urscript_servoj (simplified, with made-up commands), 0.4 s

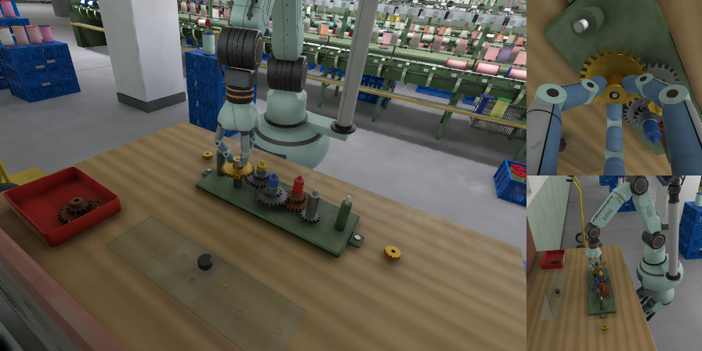R joints -15 7 119 -3 45 -100, 366 98 98, 0 0 -100, -45 90 0, 18, tips 0 -17 146, 15 9 147, -15 9 146. Torso joints 227. Base. Camera 841 449 446, -72 -42 -55, -54 84 8
servoj([-0.2554, 0.1242, 2.0706, -0.0599, 0.7861, -1.7381])
rq_move(222)
set_thumb([0.000, -0.017, 0.146])
set_index([0.015, 0.009, 0.147])
set_middle([-0.015, 0.009, 0.146])
set_torso([0.227])
set_base([0.000, 0.000, 0.0000])

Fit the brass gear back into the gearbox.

servoj([-0.2542, 0.1499, 2.0841, -0.0626, 0.7454, -1.7354])
rq_move(243)
set_thumb([0.000, 0.002, 0.135])
set_index([-0.010, -0.006, 0.130])
set_middle([0.009, -0.005, 0.130])
